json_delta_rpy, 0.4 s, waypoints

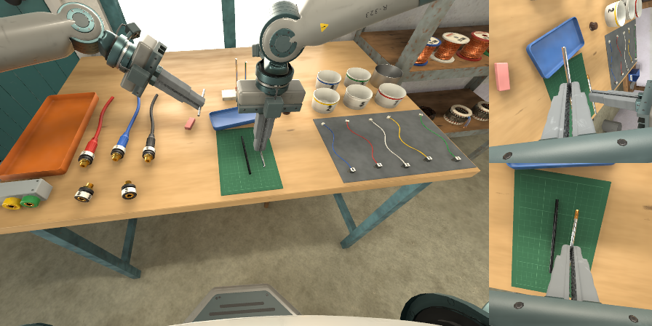R 497 -66 47, -1 8 -100, 8 -99 -8, 4. L 596 85 107, -6 -76 -64, -5 -64 76, 5. Camera 130 -3 452, 61 -4 -79, -6 -100 0

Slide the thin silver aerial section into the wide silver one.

{"right": {"position": {"x": -29.3, "y": -5.3, "z": 52.4}, "rotation": {"roll": 26.1, "pitch": 2.2, "yaw": -6.3}, "grip": 0.00}, "left": {"position": {"x": -0.7, "y": -114.6, "z": 0.3}, "rotation": {"roll": 0.0, "pitch": -0.4, "yaw": -0.2}, "grip": 0.00}}
